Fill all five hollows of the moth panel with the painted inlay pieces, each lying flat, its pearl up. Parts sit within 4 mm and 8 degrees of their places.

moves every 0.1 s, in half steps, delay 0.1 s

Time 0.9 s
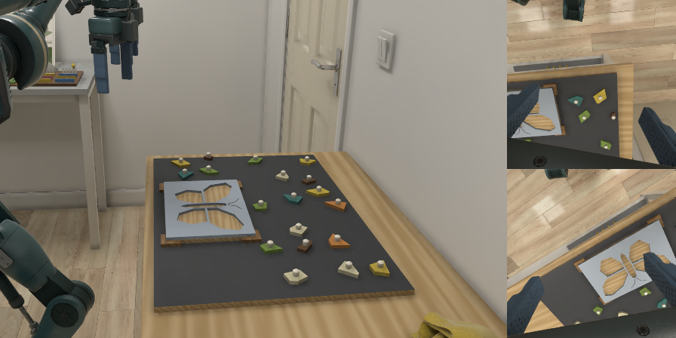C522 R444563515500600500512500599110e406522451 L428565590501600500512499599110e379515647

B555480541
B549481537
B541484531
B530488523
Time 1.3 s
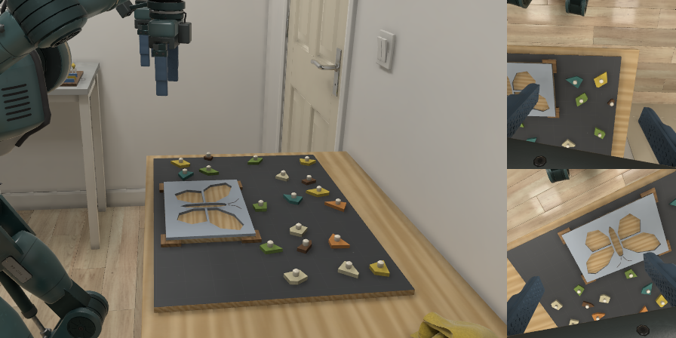C522 R466563516500600500501500600110e436522449 L442565589501600501500499600110e387515640

B518493514
hold
hold
B500500500
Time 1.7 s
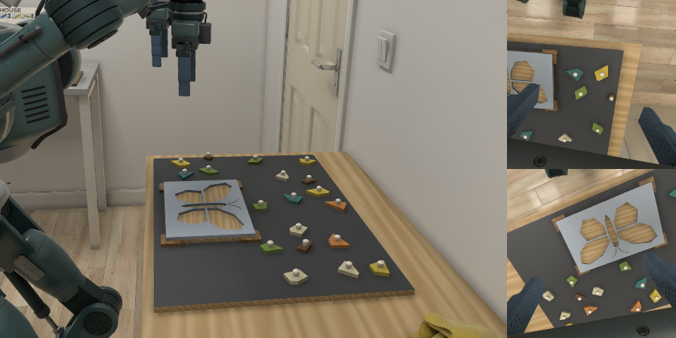C522 R471563517500600500498500600110e442522449 L445565589501600501498499600110e388515639

B502499502
B504498503
B504498503
B505498504
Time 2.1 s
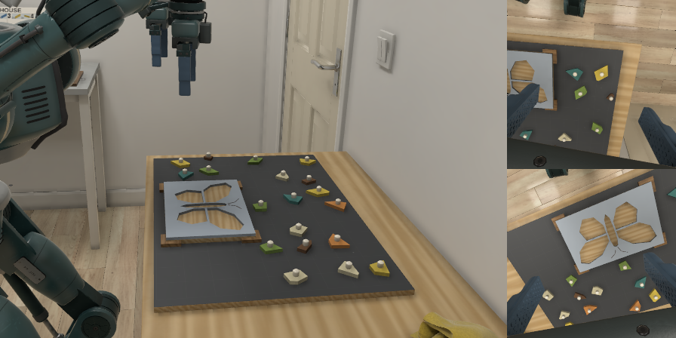C522 R472563517500600500498500600110e444522449 L445565589501600501497499600110e389515638

B506498504
B507497505
B507497505
B507497506
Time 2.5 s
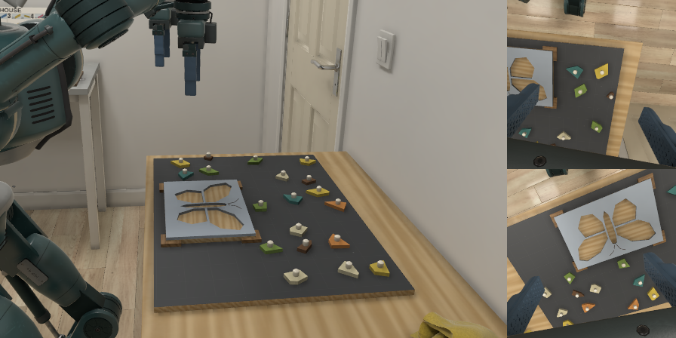C522 R475563518500600500496500600110e448522449 L447565589501600501496499600110e390515638

B508497506
B509496506
B509496507
B509496507
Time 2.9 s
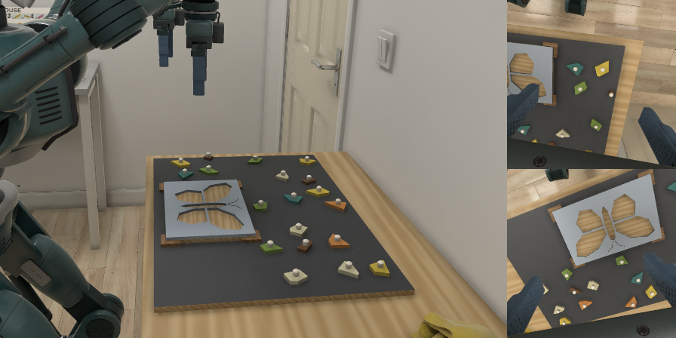C522 R479563519500600500494500600110e453522449 L450565589501600501494499600110e391515637

B509496507
B510496507
B510496508
B510496508
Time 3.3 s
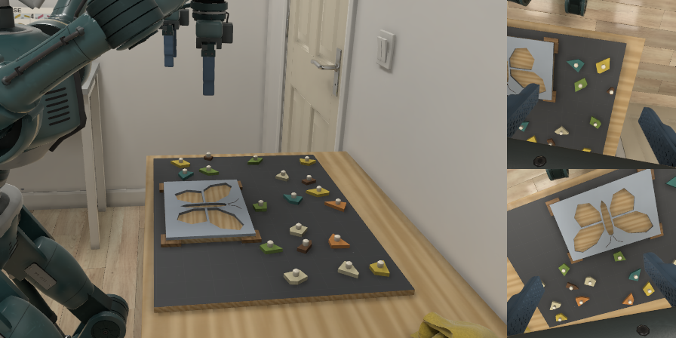C522 R483563519500600500492500600110e459522449 L453565589501600501492499600110e393515635

B510496508
B510496507
B510496507
B509496507
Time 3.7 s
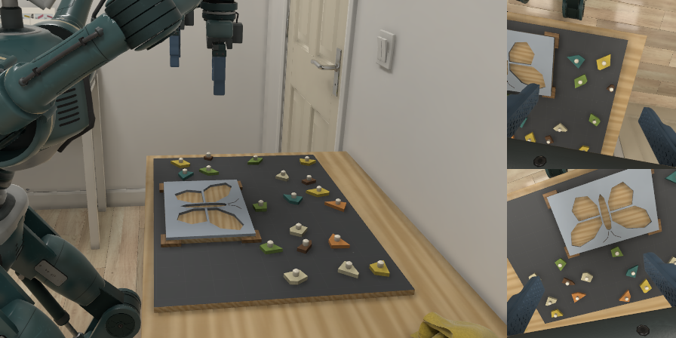C522 R487563520500600500490500599110e465522450 L455565590501600501489499599110e395515634

B509496507
B508497507
B508497506
B508497506
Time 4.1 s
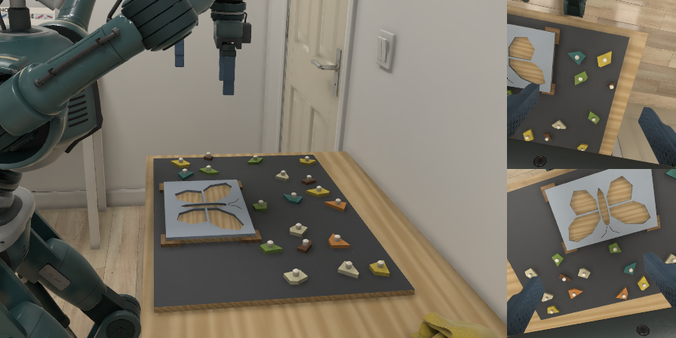C522 R491563522500600500488500599110e470522450 L458565590501600501487499599110e396515634

B507497505
B506497505
B506497504
B505498504
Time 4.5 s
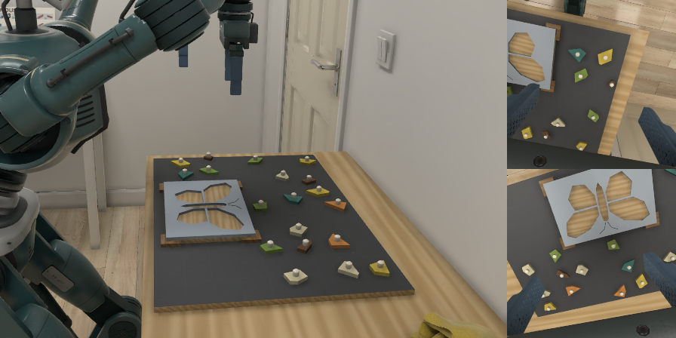C522 R494563522500600500486500599110e474522451 L459565590501600501486499599110e398515633

B504499503
B503499503
B503499502
hold
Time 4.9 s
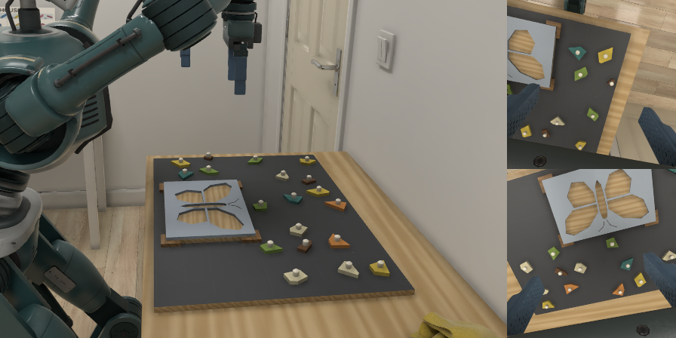C522 R496563523500600500486500599110e476522451 L460565591501600501485499599110e398515633

hold
hold
hold
hold
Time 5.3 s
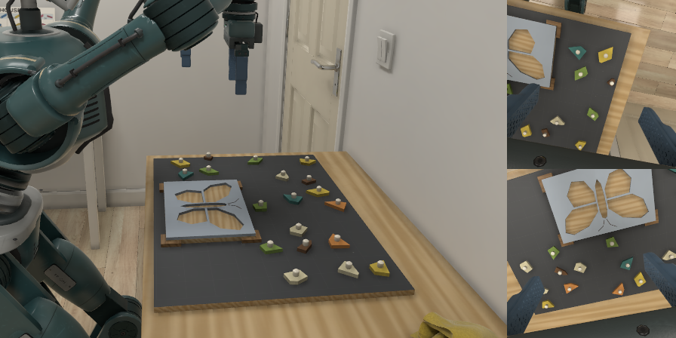C522 R496563523500600500486500599110e476522451 L461565591501600501485499599110e398515633

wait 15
R500498500 L500498500
R500488500e500488500 L500488500e500488500
R500472500e500470500 L500472500e500470500
R500458500e500458500 L500458500e500458500
R500452500e500456500 L500454500e500456500
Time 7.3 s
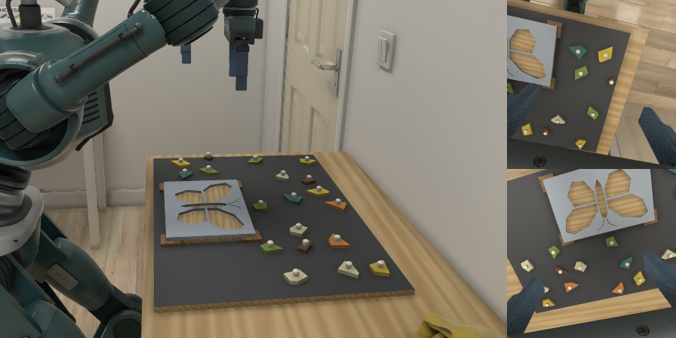C522 R496559523500600500486500599110e476516451 L461561591501600501485499599110e398509632

R500456500e500458500 L500456500e500458500
R500468500e500464498 L500468500e500462500
R500486500e500480498 L500484500e500480500
hold
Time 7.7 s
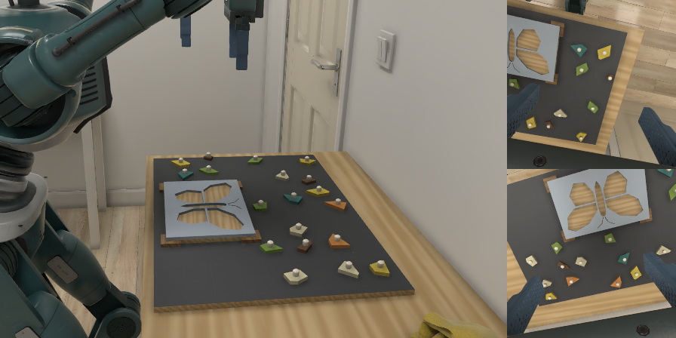C522 R496550523500600500486500599110e476509451 L461553591501600501485499599110e398502632

hold
hold
hold
hold
L500500502500498500500
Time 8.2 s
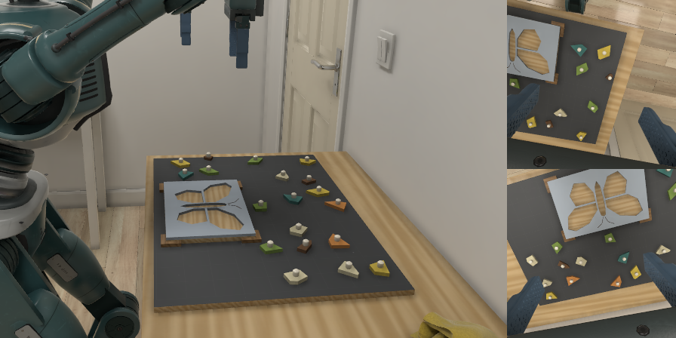C522 R496551523500600500486500599110e476509451 L461553591501600501485499599110e398502632

L501500506500494500500
L500500514498490498500
L500502522497484495500
L499504530497478495500e476512510
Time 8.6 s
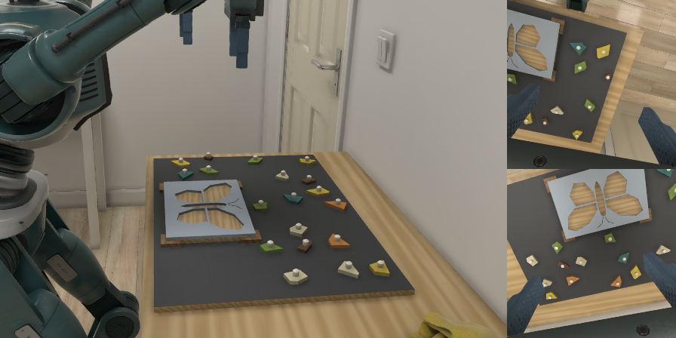C522 R496551523500600500486500599110e476509451 L461553594502600500477501597110e396504634

L500504536495472495500e472512510
L499506540493468495500e469520515
L498512546493464495500e469528517
L498516550491460494500e466534519
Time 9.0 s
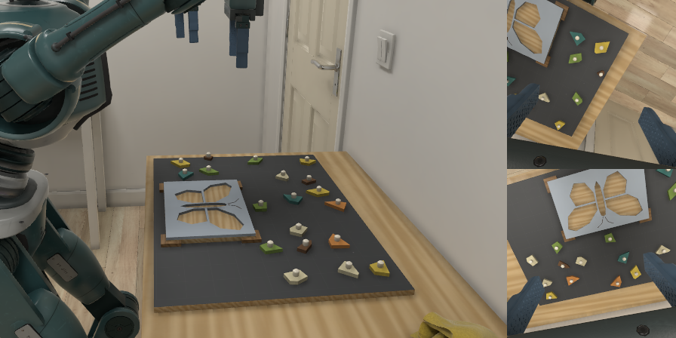C522 R496551523500600500486500599110e476509451 L460554602507600495455507589110e389509637

L496520550488458496500e466540521
L496526550486456498500e468546521
L496532546484454497500e470552521
L499538542484454499500
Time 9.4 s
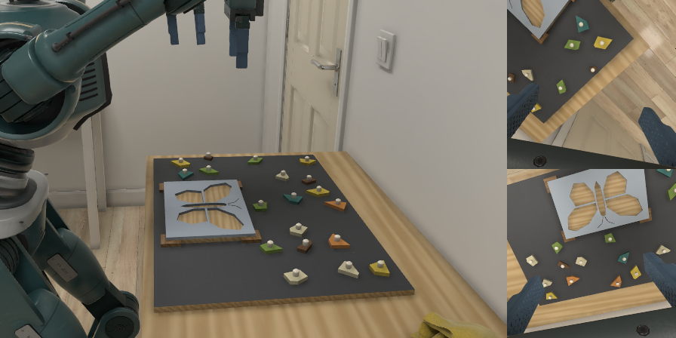C522 R496551523500600500486500599110e476509451 L460560613513598488429518568110e382519642

L500546535482456501500
R500500500 L504552525481458503500e488566520
L510556516481460505500e499564518
L513560506481462507500e505568517
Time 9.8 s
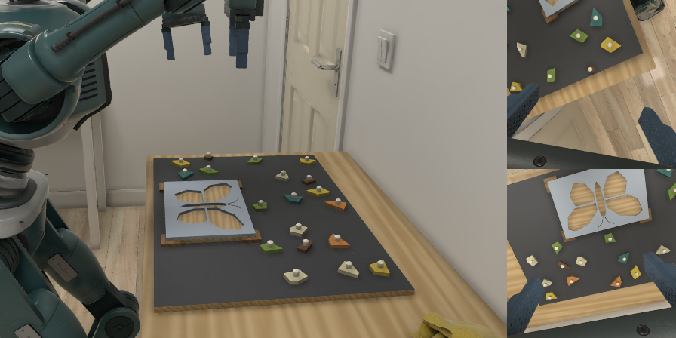C522 R496551523500600500486500599110e476509451 L461571619517596478411524538110e380533646

L519560497480464509500e518566515
L523560486482468511500e524562514
L526560476486472512500e535556512
L530556466488476512500
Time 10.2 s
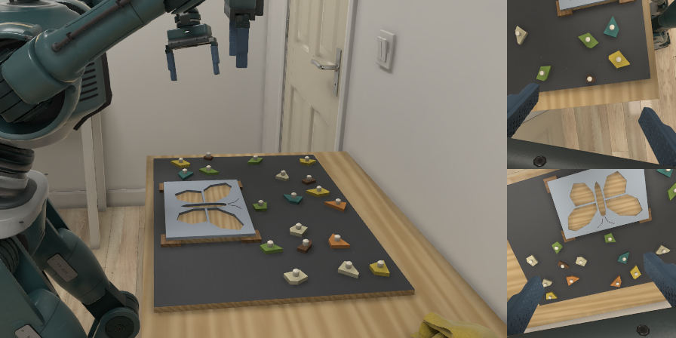C522 R496550523500600500486500599110e476509451 L466584617516594469403521512110e385547649

L531552461489480514500e547548508
Re500496498 L530548456494482513500e552538503
L530542456498484512500e555528501
L530536456500488512500e555520499
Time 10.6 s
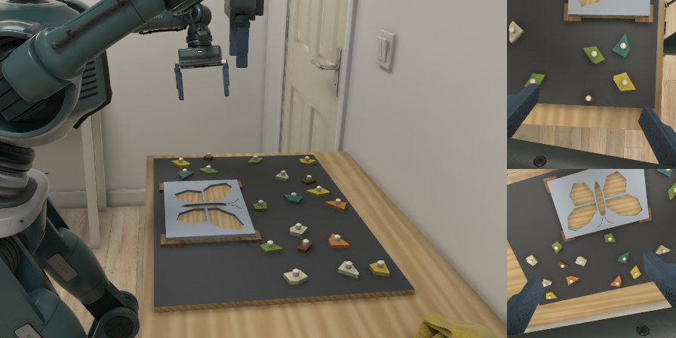C522 R496551523500600500486500599110e476508451 L473594608512593465401512497110e396555650

L527534458502488512500e558514495
L525530460507490509500e549504496
L520526463507492507500e550500492
L519520469509492508500e548494492
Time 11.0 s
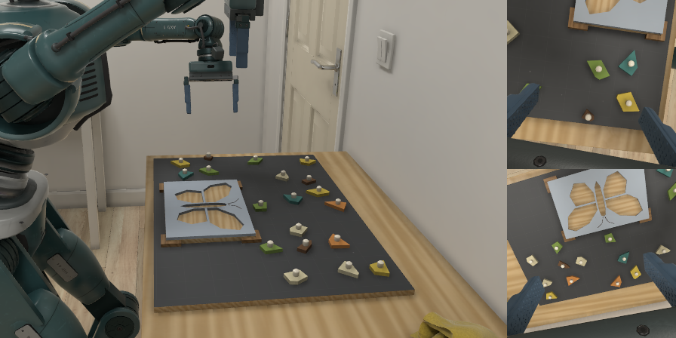C522 R496550523500600500486500599110e476509451 L478601599507595469401504489110e408557649

L516518474509492508500e544492491
L514514478509494506500e534492493
L511512484508494503500e532492491
L510508488508496501500e521490495
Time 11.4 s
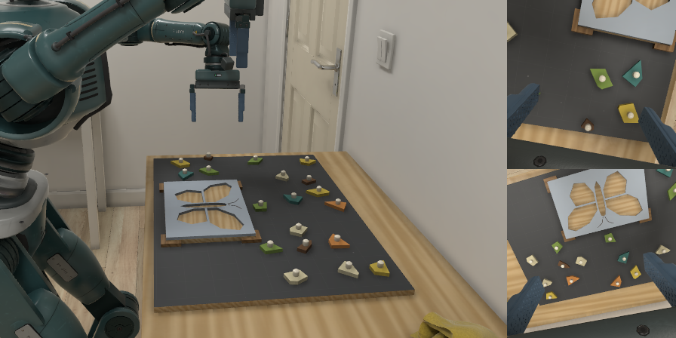C522 R496550523500600500486500599110e476508451 L482604594504597476401500484110e416555647

L508506491506496501500e517494495
L505504493504498501500e511494498
L503504496504498501500
L502500498502500500500
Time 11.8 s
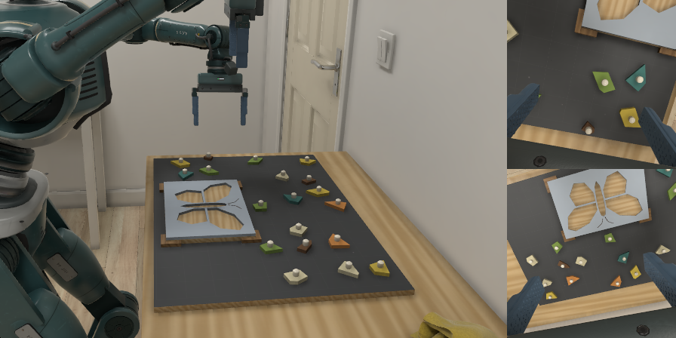C522 R496551523500600500486500599110e476508451 L483605593504598479402500482110e419554646

L500500500
hold
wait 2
R498506502
R493520505499500504500e510516504
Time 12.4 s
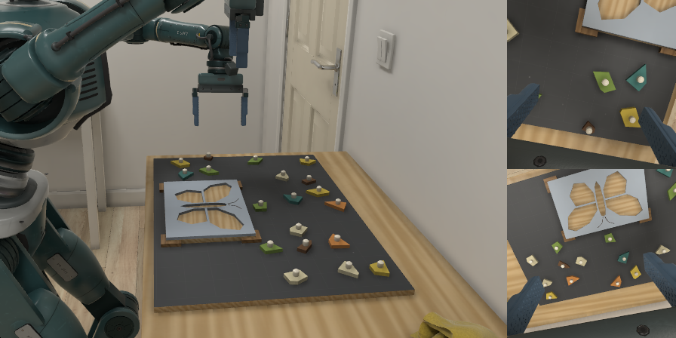C522 R496551523500600500486500599110e476509451 L483605593504598479402500482110e419554646

R487544508496500510500e521534510
R476566512496498513500e530550513
R464582518495498517500e534564514
R452592520495498519500e537580520
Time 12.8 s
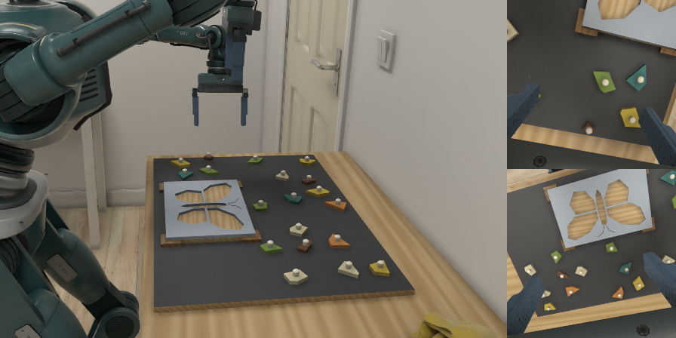C522 R492562525493600498485501599110e482519454 L483605593504598479402500482110e419554646

R442594519496498522500e533586520
R436590518498498522500e528590517
R435580515499498520500e521590518
R437566514499498518500e515584519
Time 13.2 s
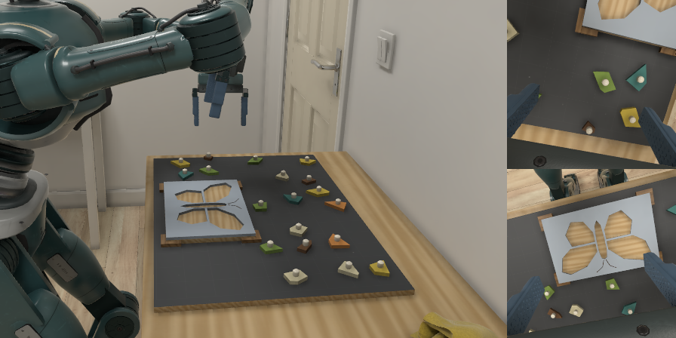C522 R479582529477597494483502599110e488538458 L483605593504598479402500482110e419554646

R448550509499500516500e508566512
R460534508500500512500e503546505
R477518504e502532502
R489506502502500502500e502516502
